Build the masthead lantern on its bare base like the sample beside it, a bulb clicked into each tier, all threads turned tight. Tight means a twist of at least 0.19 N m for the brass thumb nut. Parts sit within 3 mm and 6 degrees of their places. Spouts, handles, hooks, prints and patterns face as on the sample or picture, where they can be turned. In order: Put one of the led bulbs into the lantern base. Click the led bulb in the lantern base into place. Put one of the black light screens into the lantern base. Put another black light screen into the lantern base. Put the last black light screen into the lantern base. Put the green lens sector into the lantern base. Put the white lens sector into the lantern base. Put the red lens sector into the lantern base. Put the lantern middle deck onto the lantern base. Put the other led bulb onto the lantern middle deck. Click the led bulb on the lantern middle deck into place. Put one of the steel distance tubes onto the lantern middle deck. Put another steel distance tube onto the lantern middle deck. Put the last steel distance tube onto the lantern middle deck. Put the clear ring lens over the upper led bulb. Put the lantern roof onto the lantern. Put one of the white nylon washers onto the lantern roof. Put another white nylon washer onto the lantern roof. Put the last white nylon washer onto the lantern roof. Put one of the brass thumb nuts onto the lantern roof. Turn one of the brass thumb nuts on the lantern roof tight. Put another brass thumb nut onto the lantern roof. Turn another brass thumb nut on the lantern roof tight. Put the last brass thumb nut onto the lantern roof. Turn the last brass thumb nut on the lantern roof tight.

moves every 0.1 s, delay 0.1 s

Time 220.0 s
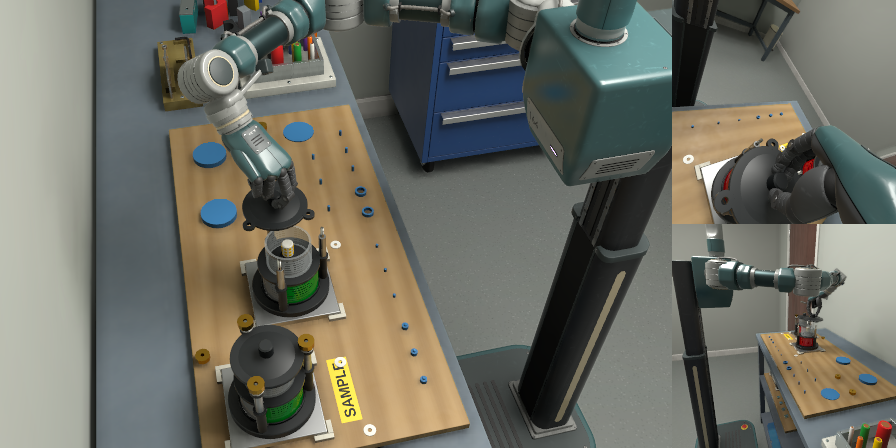C547 R475714467499600500581501441014t515532624i525561625m507560625r490543556l478542551e502666541

hold
hold
hold
R504501495500492501500
R507502490500485501500
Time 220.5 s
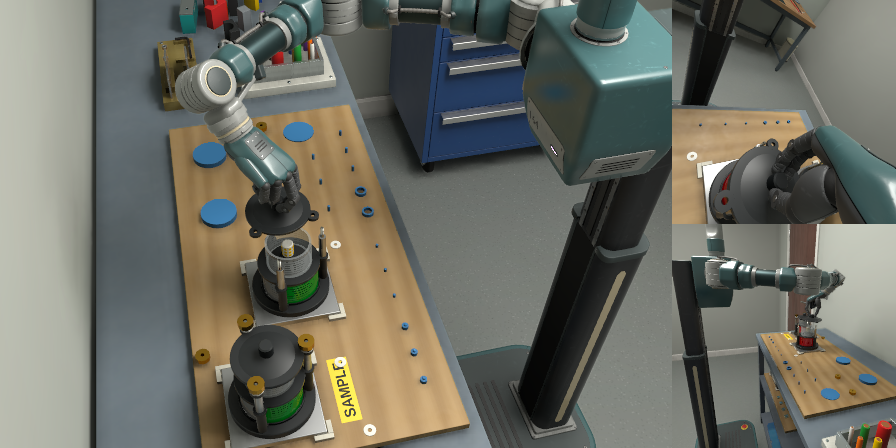C547 R475714466499600500585501447013t515532624i525561625m507560625r490543556l478542551e502666539

R508503487500482500500
R508503488500481500500t502519494
R508503490501482500500
R507503492501485500500
R505504494500489500500
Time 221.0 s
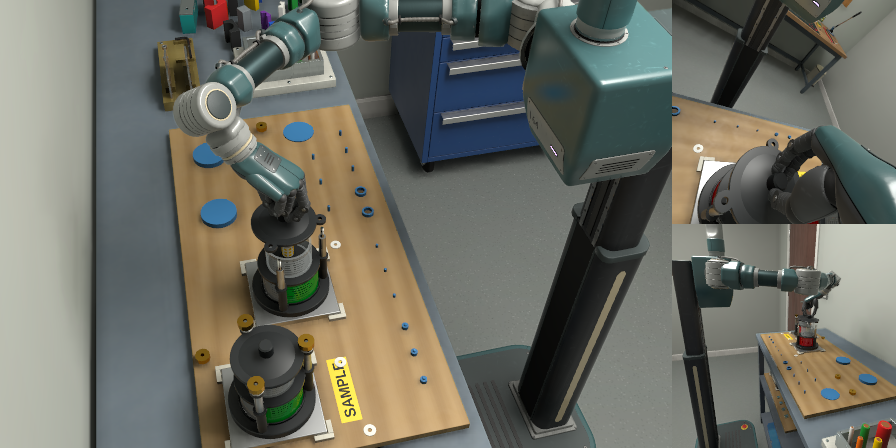C547 R478716461499600500597501475014t515532624i525561625m507560625r490543556l478542551e500667529

R503505496500494500500
R502503498
R502501499
hold
hold
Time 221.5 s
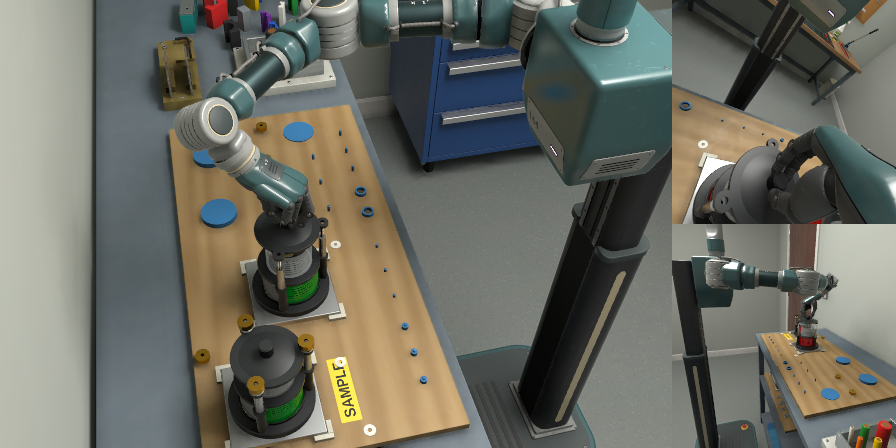C547 R479718459499600500599501485014t515532624i525561625m507560625r490543556l478542551e500668525

hold
R501502499499499500500
R501504499e501500500
R501505500499500499500e500500499
R501505500t503519494m499490496
R502505499500500500500
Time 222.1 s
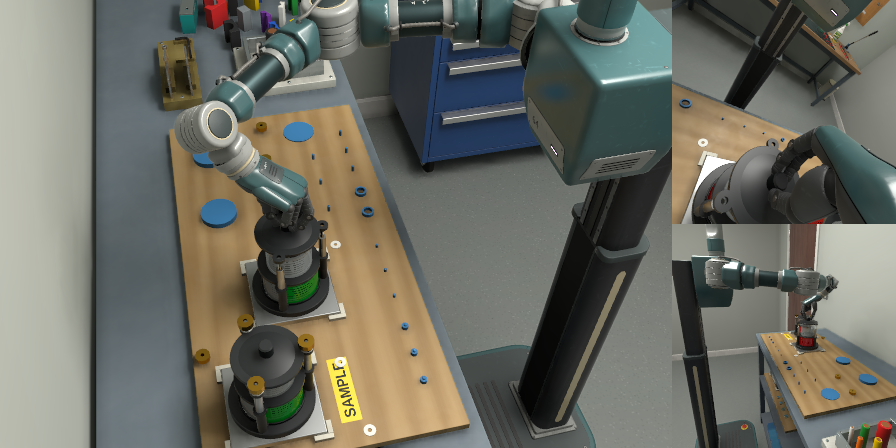C547 R479720460500600498599500486014t516532624i525561625m507560625r490543556l478542551e500668525

R502504499
R502505499
R502505499
R502505499
R501504500
